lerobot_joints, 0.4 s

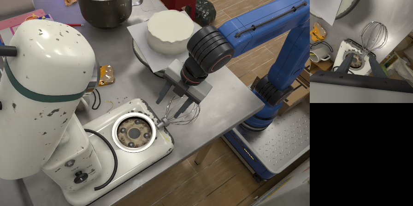R joints 0 8 79 -9 78 -21, 950 -113 140, 24 -15 -96, -34 91 -22, 62. Camera 1246 199 845, -32 -42 -85, -83 55 4
{"j1.pos": 0.2, "j2.pos": 8.4, "j3.pos": 79.2, "j4.pos": -8.5, "j5.pos": 78.5, "j6.pos": -20.9, "grip.pos": 48}

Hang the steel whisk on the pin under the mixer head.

{"j1.pos": 4.8, "j2.pos": 2.3, "j3.pos": 89.6, "j4.pos": 3.9, "j5.pos": 64.6, "j6.pos": -11.8, "grip.pos": 48}
